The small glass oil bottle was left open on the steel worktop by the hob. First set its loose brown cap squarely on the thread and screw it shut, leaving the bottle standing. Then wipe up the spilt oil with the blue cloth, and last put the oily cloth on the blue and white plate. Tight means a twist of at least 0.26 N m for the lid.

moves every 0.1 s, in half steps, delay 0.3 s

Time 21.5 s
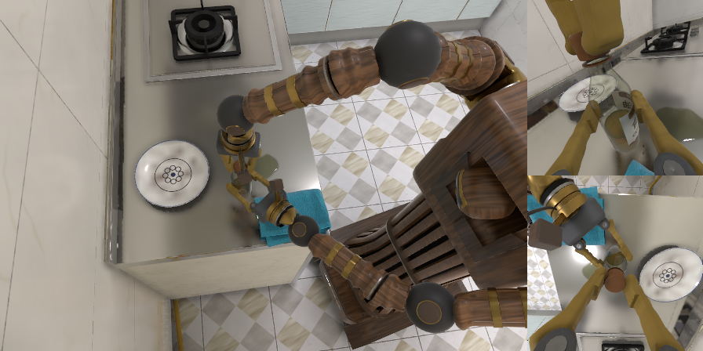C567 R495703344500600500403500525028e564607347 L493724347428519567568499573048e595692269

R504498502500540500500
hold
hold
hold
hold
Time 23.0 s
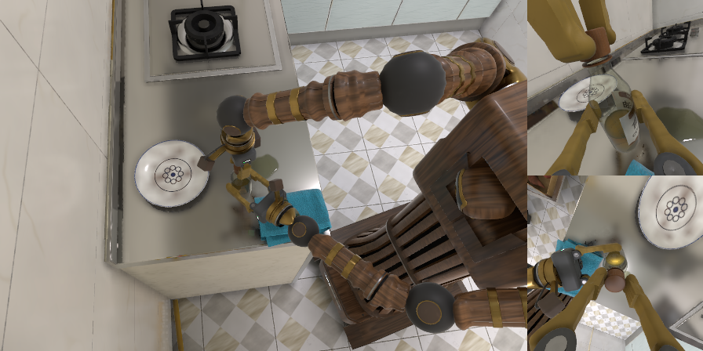C567 R495703345500600500465500594028e566612339 L493724347428519567568499573048e595693269

hold
R504496502
hold
hold
hold
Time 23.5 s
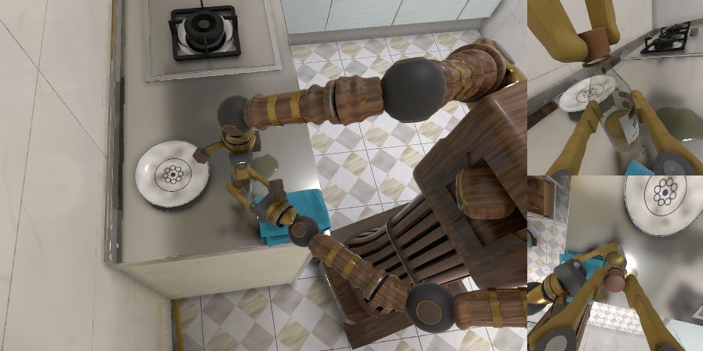C567 R495703345500600500481500598028e566613337 L493724347428519567568499573048e595693269

hold
hold
R506494500
hold
hold
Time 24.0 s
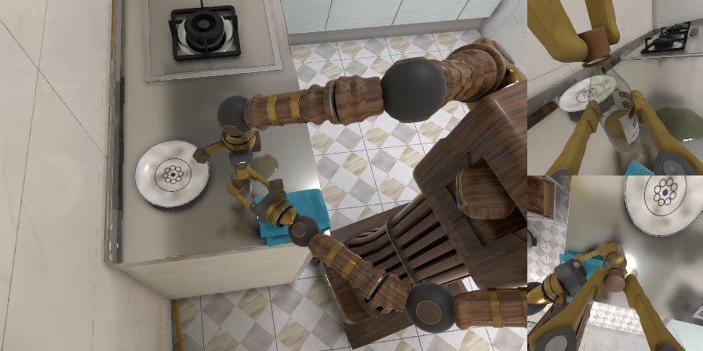C567 R495703345500600500481500598028e566613337 L493724347428519567568499573048e595693269

R503496500500500500520
hold
R504498502
hold
R506498500499482501500
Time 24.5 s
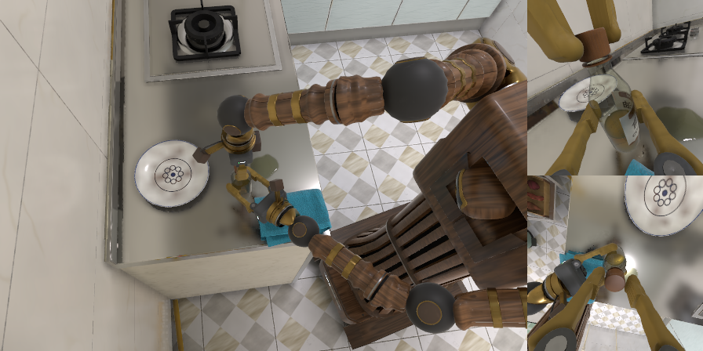C567 R495703344500600500481500598048e566612337 L493724347428519567568500573048e595693269

R506496500499448501500
R504496502500418500500
R504496502500398500500
R503496500500392500500
R504496502500390500500
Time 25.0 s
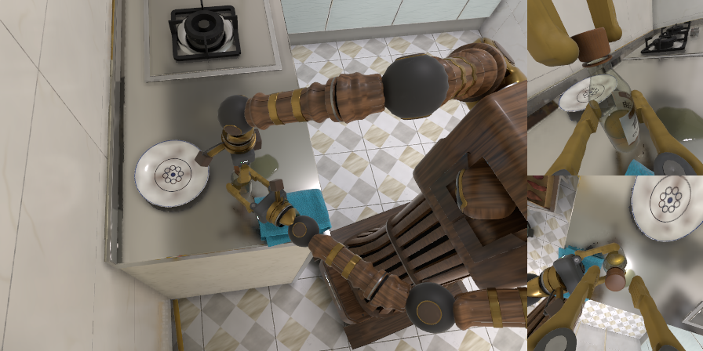C567 R495703344500600500458500591048e566611339 L493724347428519567568500573048e595693269

R504496502500390500500
R504496502500390500500
R504498502499390501500
R504498502499390501500
R504500502500390500500
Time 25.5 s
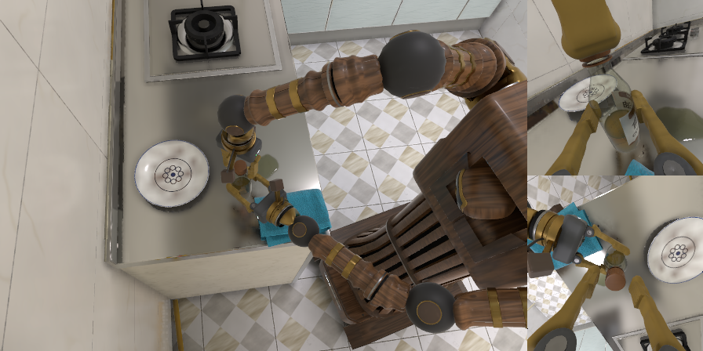C567 R495702344500600501405500531048e564607346 L493724347428519567568500573048e595693269

R503500500500390500500
R503500500500394500500
R504500502500396500500
R504500502500416500494
R504500502500450500500
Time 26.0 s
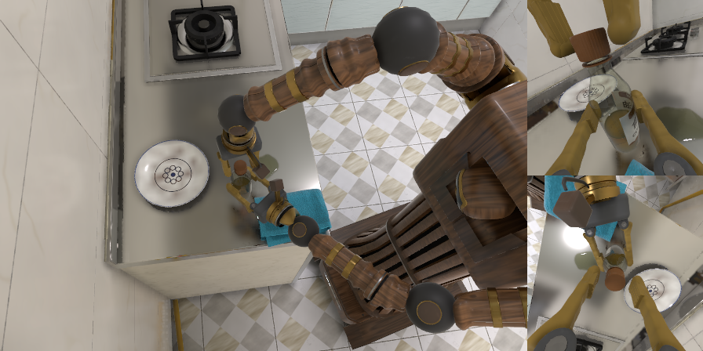C567 R495703344500600500413500451048e562604355 L493724347428519567568500573048e595693269

hold
hold
R504498502500500500460
R504498502500500500460
R504498502500500500468
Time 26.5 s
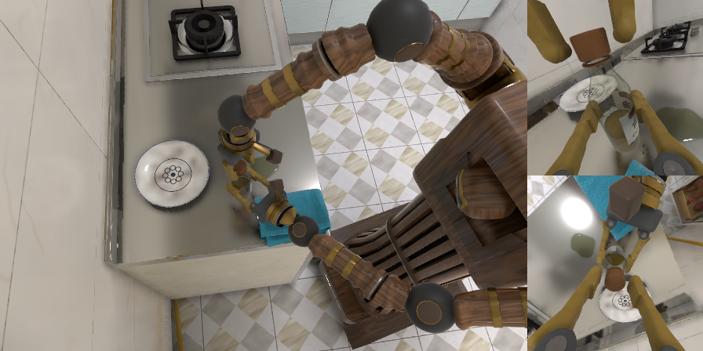C567 R495703344500600500437500423042e561604359 L493724347428519567568500573048e595693269

hold
hold
hold
hold
hold
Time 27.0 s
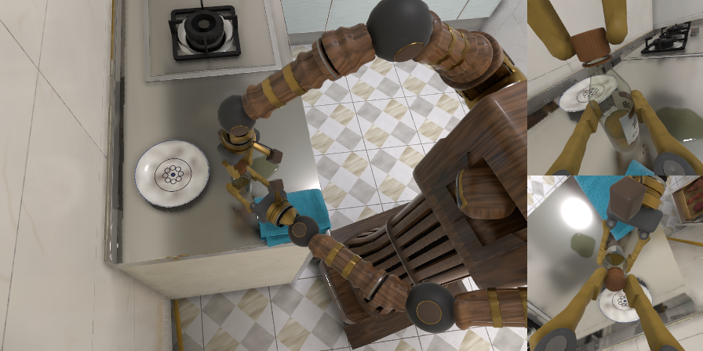C567 R495703344500600500437500423028e561604359 L493724347428519567568499573048e595693269

hold
hold
hold
hold
R504500502500520500500
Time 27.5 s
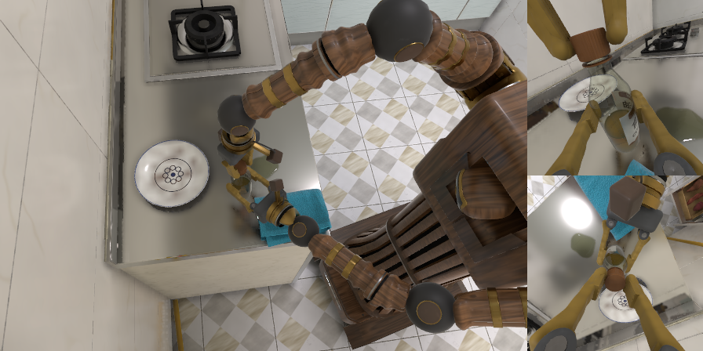C567 R495703344500600500437500423028e561604359 L493724347428519567568499573048e595693269

R504500502500540500500
R504500502500554500500
R503498500500558500500
R503498500500560500500
R503498500500562500500
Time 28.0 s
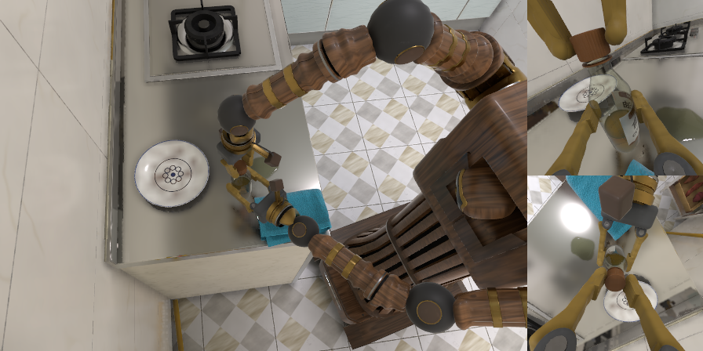C567 R495703345500600500425500434028e561604357 L493724347429519568569499572048e595692269

R503500500499564501500
R503500500499562501500
R503500500499544501500
R504498502500524500500
hold
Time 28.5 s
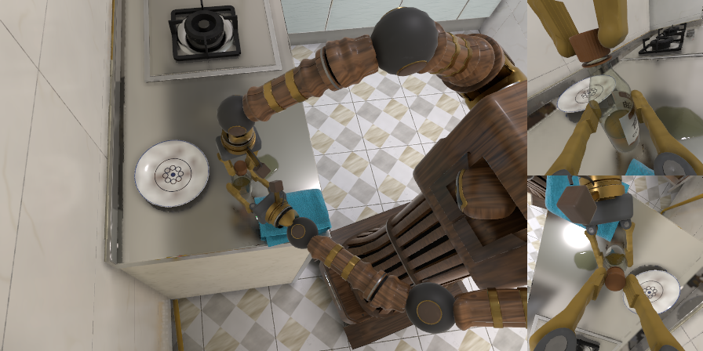C567 R495703344500600500404500471028e562605352 L493724347429519568569499572048e595692269

hold
hold
L507496499499496501540
L507496499499496501540
L507496499499496501540
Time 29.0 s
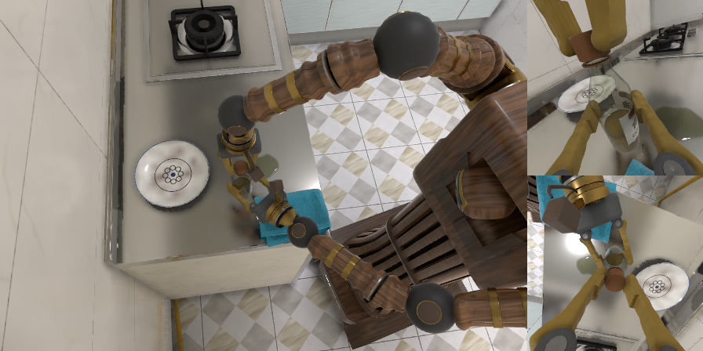C567 R495703344500600500402500480028e563605351 L493724347429519568569499572048e595692269

L507494499500496500540
L507494499500498500524
hold
hold
hold
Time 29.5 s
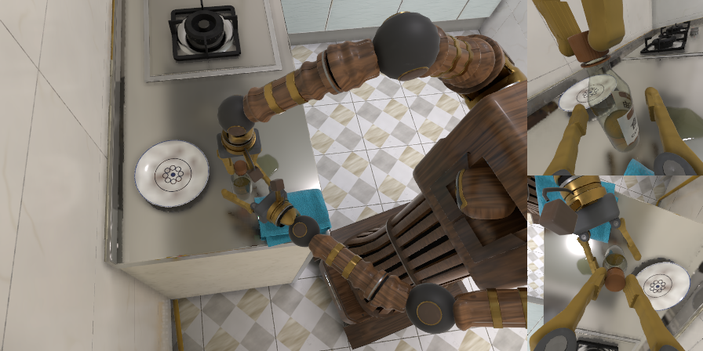C567 R495703344500600500402500482028e563605351 L493724347428519566568500574100e595693269

L513494491
L528490477
R501496510 L549486459
R494496527 L571480439
R486498550 L585470427
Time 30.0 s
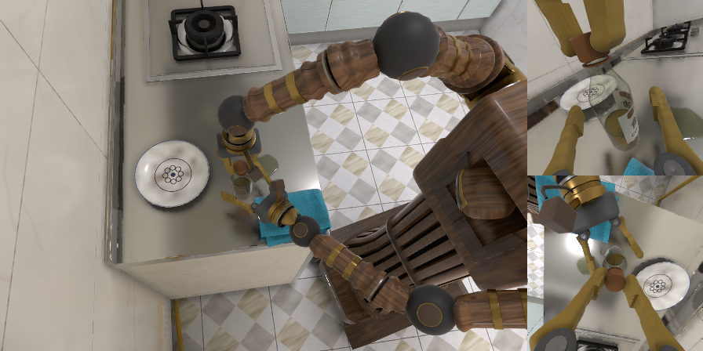C567 R495703345500600500402500481028e563605351 L494723346428519566568500574100e595693266

R479498570 L592460420
R476498584 L592448423
R471498591 L589434425
R468498593 L583424431
R468498593 L580416433e526428404
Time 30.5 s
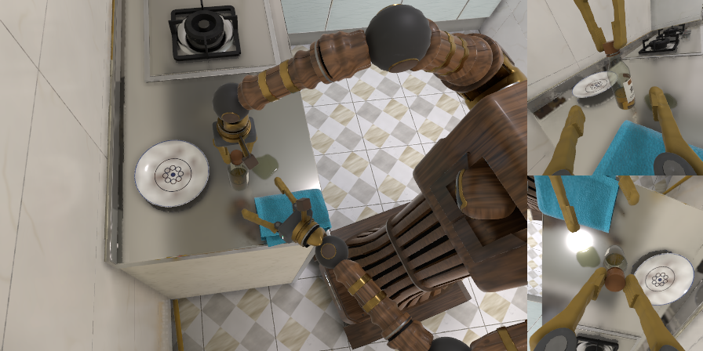C567 R491703355501600500402500481028e559606358 L511717330427519566567500574100e603693239

R468498593 L576412435e527420411
R467498592 L574408436e533418417
R465496590 L573410437e541422423
R465496590 L571414441e545424430
R464498589 L562424449e541432444
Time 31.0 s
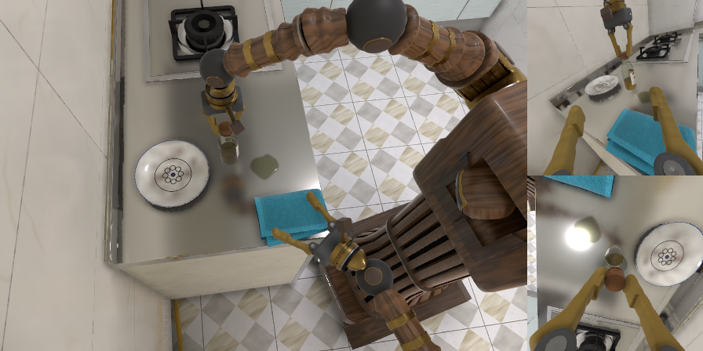C567 R483703375501600500402501481028e553610370 L527699315427519566567500574100e610680217

R463498590 L549440462e535448458
R464498586 L534460475
R466498582 L519478488
R474498569
R484498554
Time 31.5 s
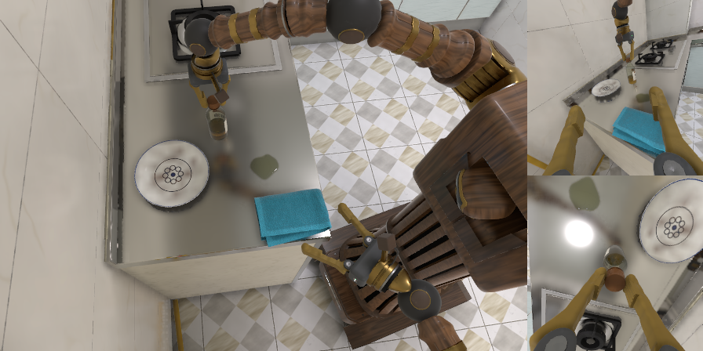C567 R474703394501600500402501481028e548620382 L539685304428519566567500574100e620667204

R495498534
R505496517
hold
hold
hold
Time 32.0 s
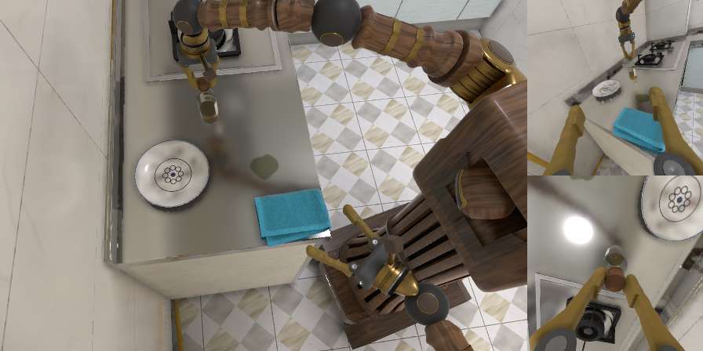C567 R468703405501600500402500481028e544631390 L540684304428519566568500574100e621666203

hold
hold
R516496497
L503500503
hold
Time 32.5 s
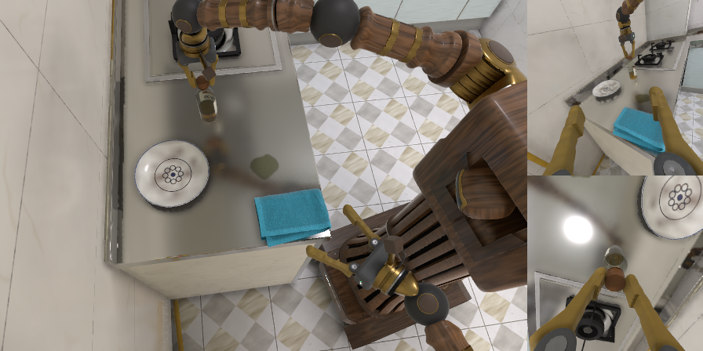C567 R468703405500600500402500481028e544631390 L540684304428519566568500574100e621666204

hold
hold
R514498498500500500530
hold
R516498499
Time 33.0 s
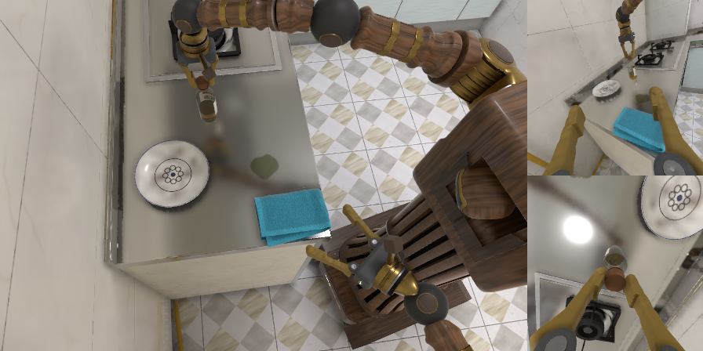C567 R468703405500600500402500481028e544631390 L540684304428519566568500574100e620666204

hold
hold
hold
R517486498500502500506
R517464498
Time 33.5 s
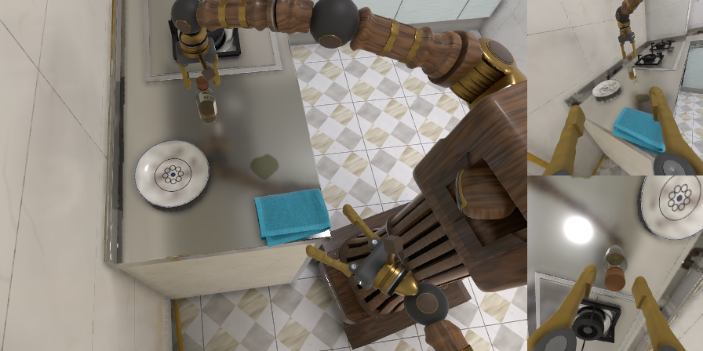C567 R468703405501600500402501481058e544632390 L540684304428519566568500574100e620666204

R519444491500494503512
R526432482500484506500
R536434468500472508500
R548452454498458513500
R555472442499446514500
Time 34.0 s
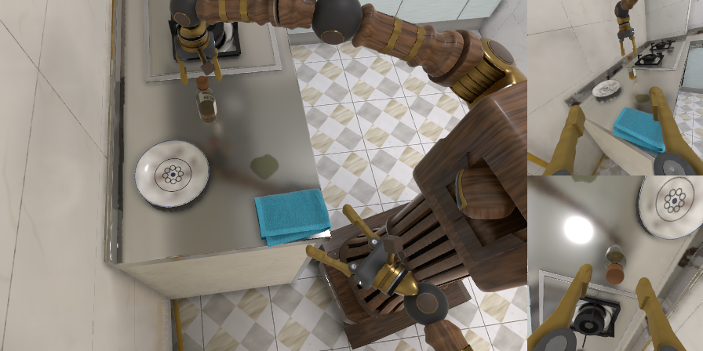C567 R469695404500600500402500478070e546625390 L540684304428519566568500574100e620666204

R563486433499436517500
R571492420502424520500
R581498411503418521500
R586508404504422523500
R587520405505430520500
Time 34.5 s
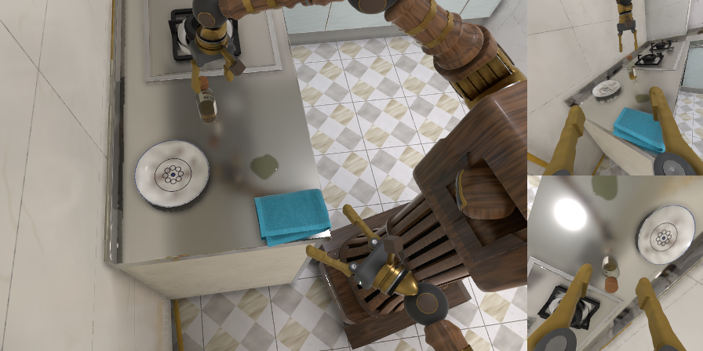C567 R479689391489599497420489441070e558602385 L540684304428519567568500574100e620666204

R584534408505442517500
R581544411508450515500
R580552412508454515500
R578556413508456515500
R580558415506458513500
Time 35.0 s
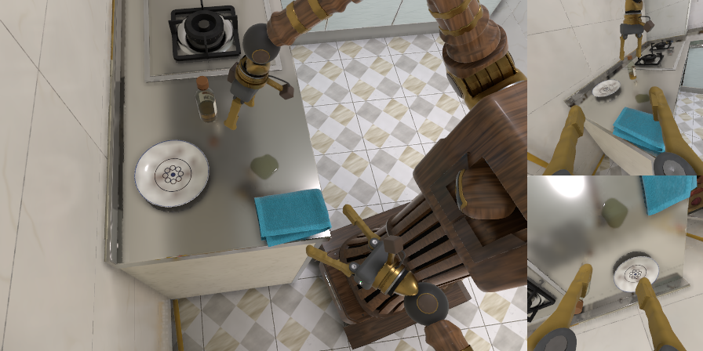C567 R497694370477597492461483410070e571590382 L540684304428519567568500574100e620666204

R578560416508458515500
R580560415508458515500
R580560415511458515500
R580558415511458515500
R577558418511460515500
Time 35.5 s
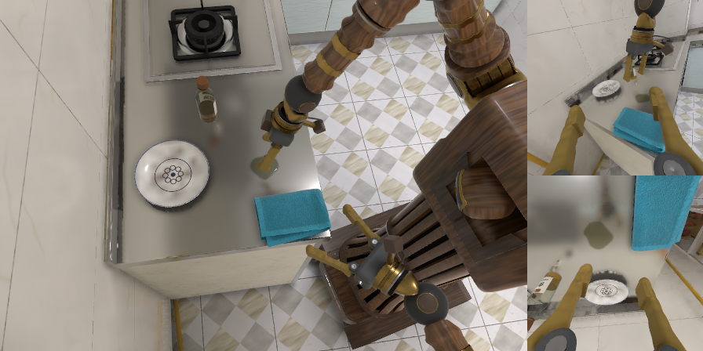C567 R513707351469594490494487401070e572589370 L540684304428519566568500574100e620666204

R572556419511462515500
R566550427509466513500
R555540442508472512500
R540526461504480507500
R522514480503488503500
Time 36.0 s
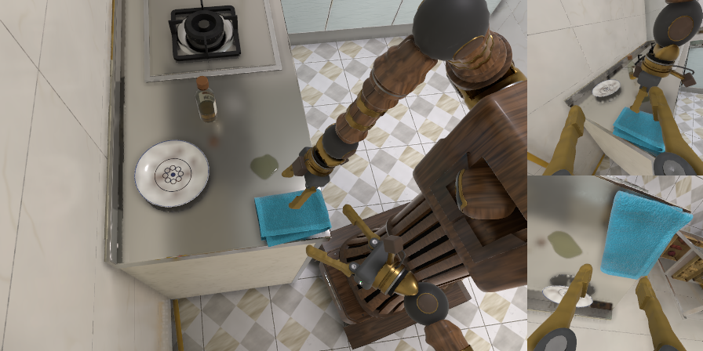C567 R528720334462592488524497403070e575596346 L540684304428519566568500574100e620666204

hold
hold
hold
R495520497
R486542496e446552497
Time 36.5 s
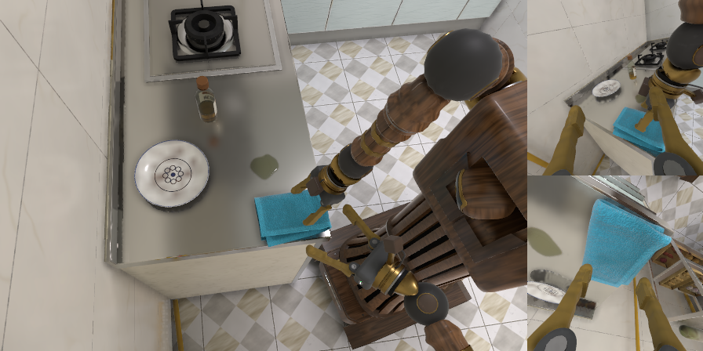C567 R533723328460591486533500406070e578599338 L540684304428519566568500574100e620666204

R482558495e438566494
R483560496
R490554498
R494544503
R482528522
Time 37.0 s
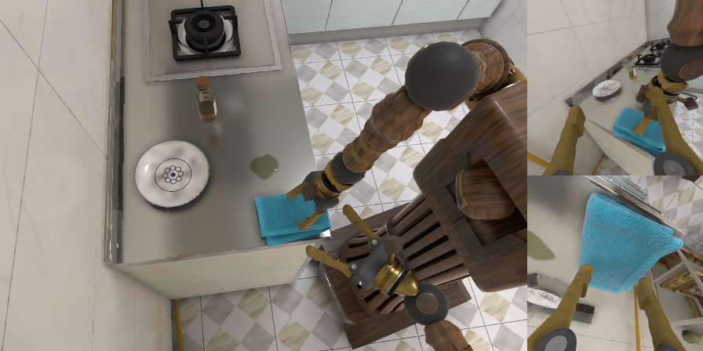C567 R530732327461591486533500406070e571607337 L540684304428519566568500574100e620666204

R465514548
R448504571
R437504586
R433504593 L501500501
R433504596
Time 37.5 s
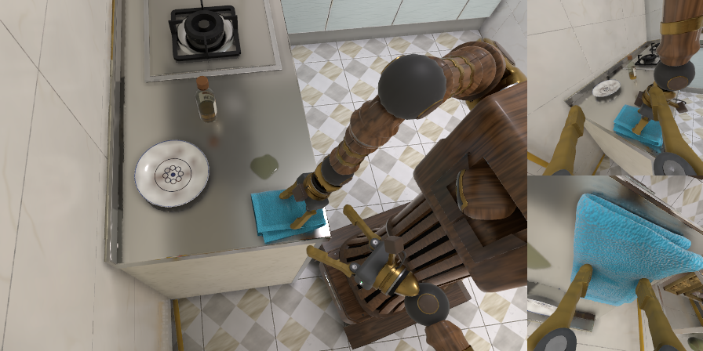C567 R524737333460591486533500406070e563612342 L540684304428519566568500574100e620666204

R433504596
R433504596
R441504596
R457504595
R485504591
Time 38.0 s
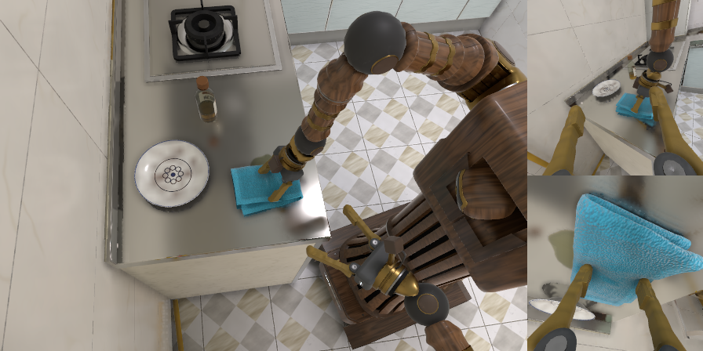C567 R509738352460591486533500406070e553613364 L540684304428519566568500574100e621666204

R514504581
R548504559
R569504532
R574504495
R564504464
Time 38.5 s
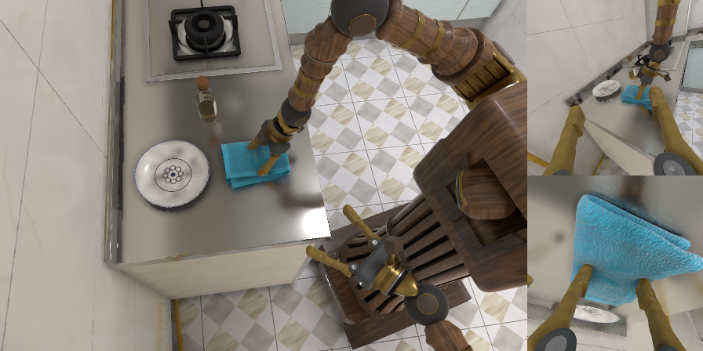C567 R507737369460590486533500406070e551613382 L540684304428519567568500574100e621666204

R534504440
R504504429
R468504443
R444504467
R437504505
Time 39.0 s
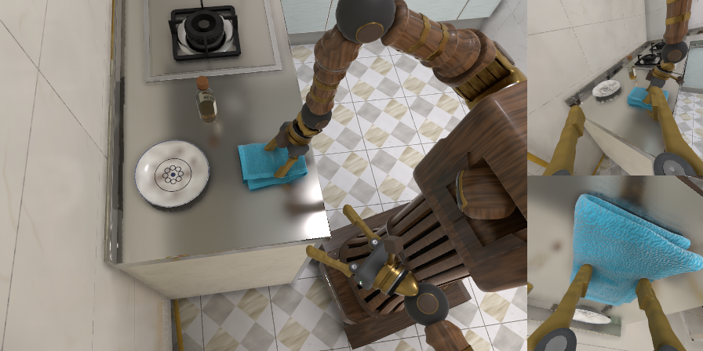C567 R516738363460591487533500405070e552612372 L540684304428519566568500574100e620666204

R446504538
R477504561
R511504569
R545504551
R567504523
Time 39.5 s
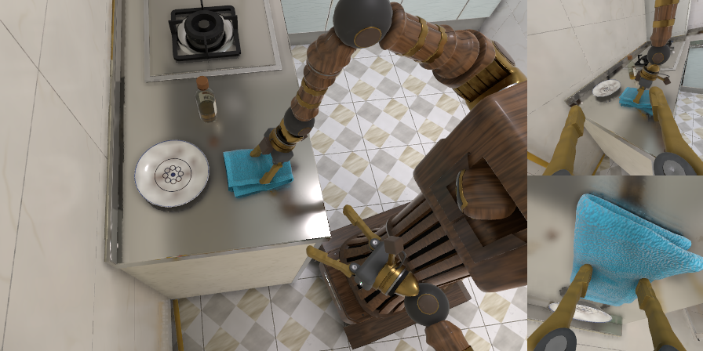C567 R505738364460591486533500405070e551614377 L540684304428519566568500574100e621666204

R566504484500500500500
R549504453
R510504440
R478504442
R465504470
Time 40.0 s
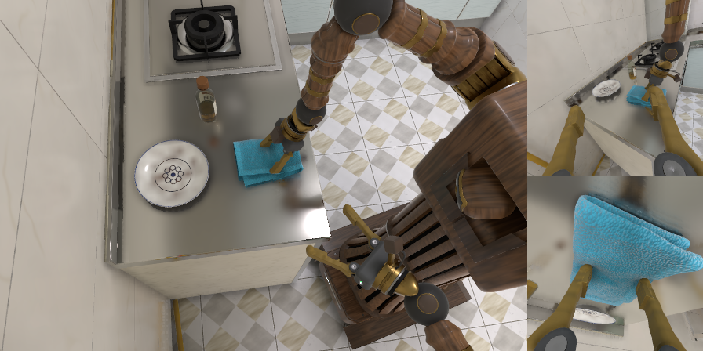C567 R515738367459590486533500405070e552612377 L540684304428519566568500574100e620666204

R472504499
R484504512500500500490
R494502511500500500490
R498502504500500500490
R501502501500500500493
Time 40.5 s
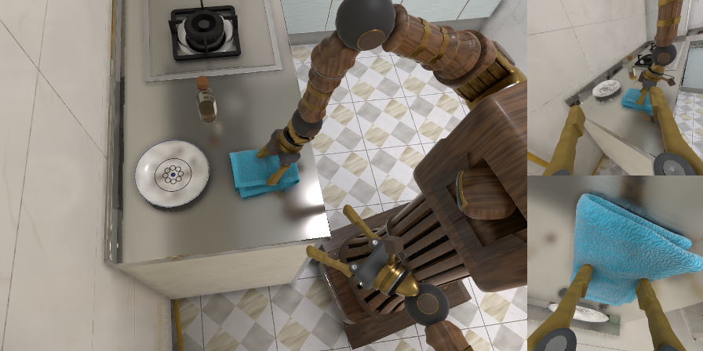C567 R510738361460591486533500405067e552613373 L540684304428519566568500574100e620666204

hold
R503504500500500500497
hold
hold
R503502500500500500490
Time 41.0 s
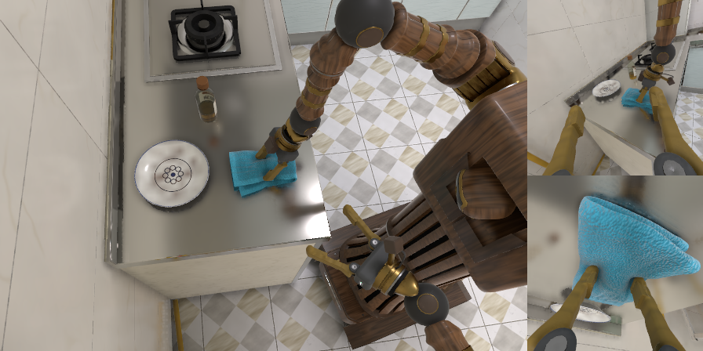C567 R510737362460591487532500405050e552613373 L540684304428519566568500574100e620666204

R503502500500500500490
R503502500500500500494
hold
hold
hold
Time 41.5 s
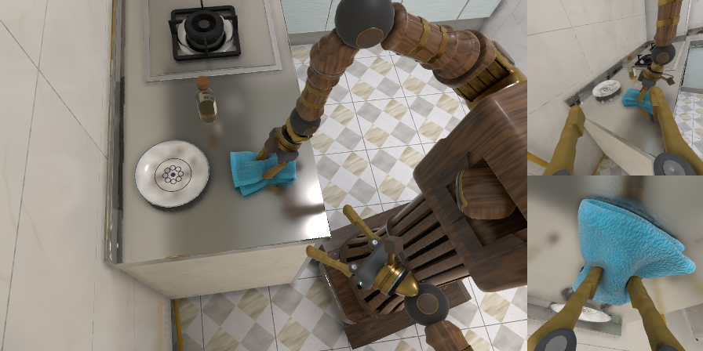C567 R510737362460591487532501405035e552613373 L540684304428519566568500574100e620666204

R503502500499500499490
R503502500499500499490
R503502500500500500491
hold
hold
